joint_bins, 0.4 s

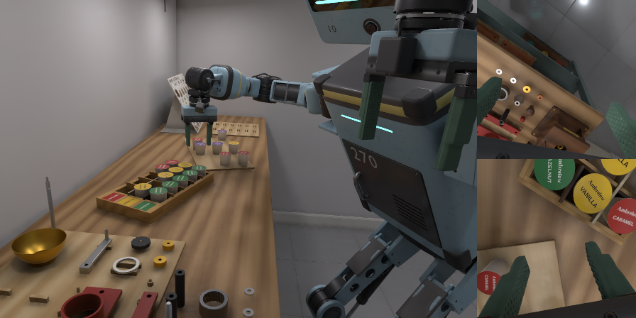R joints 105 79 -66 107 -91 99 -64, 449 -463 116, 0 -1 -100, 100 2 0, 59. L joints 18 127 42 114 132 -94 44, 385 311 327, 0 0 -100, 0 100 0, 110. Torso joints 340. Base. Camera 693 600 421, -33 -89 -31, -94 33 5

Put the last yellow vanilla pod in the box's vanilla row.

115 184 128 140 141 109 89 138 128 128 128 128 128 128 128 255 128 128 128 128
